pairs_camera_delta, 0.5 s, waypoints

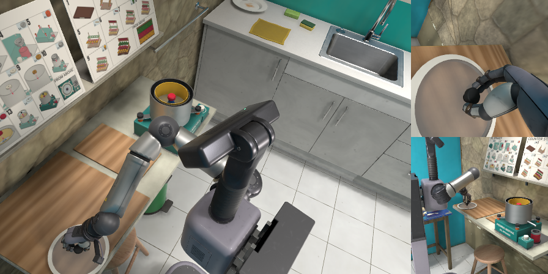R -393 343 937, -16 66 73, -99 -15 -8, 29, tips 12 18 104, 20 59 106, 5 60 105, -8 34 55. Base. Camera 1020, 16 -66 -74

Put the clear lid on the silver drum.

position x=+0 y=+2 z=+2 rotation rx=+0.0 ry=+0.0 rz=+0.1 grip=-9 thumb thumb_x=+0 thumb_y=+6 thumb_z=+0 index index_x=+0 index_y=-7 index_z=-1 middle middle_x=+0 middle_y=-4 middle_z=+0 ring ring_x=-1 ring_y=+0 ring_z=+0 | base forward=+0 left=+0 turn_left=+0.0
